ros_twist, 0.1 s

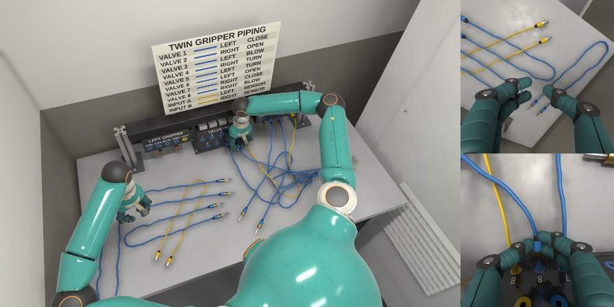R 525 -323 48, -1 1 -100, 46 89 0, 6, tips 0 -13 145, 12 8 146, -12 12 146. L 503 174 201, 0 0 -100, -1 100 0, 15, tips 0 17 146, 12 -16 146, -12 -15 147. Base. Camera 18 294 1128, 39 -43 -82, -72 -69 2

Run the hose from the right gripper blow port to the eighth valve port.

right_twist: {linear: {x: 0.005, y: -0.009, z: 0.000}, angular: {x: 0.00, y: 0.00, z: 0.00}}
right_gripper: {position: 0.000}
right_thumb: {thumb_x: 0.000, thumb_y: 0.000, thumb_z: 0.000}
right_index: {index_x: 0.000, index_y: 0.000, index_z: 0.000}
right_middle: {middle_x: 0.000, middle_y: 0.000, middle_z: 0.000}
left_twist: {linear: {x: 0.000, y: 0.000, z: 0.000}, angular: {x: 0.00, y: 0.00, z: 0.00}}
left_gripper: {position: 0.015}
left_thumb: {thumb_x: 0.000, thumb_y: 0.000, thumb_z: 0.000}
left_index: {index_x: 0.000, index_y: 0.000, index_z: 0.000}
left_middle: {middle_x: 0.000, middle_y: 0.000, middle_z: 0.000}
cmd_vel: {linear: {x: 0.000, y: 0.000}, angular: {z: 0.00}}
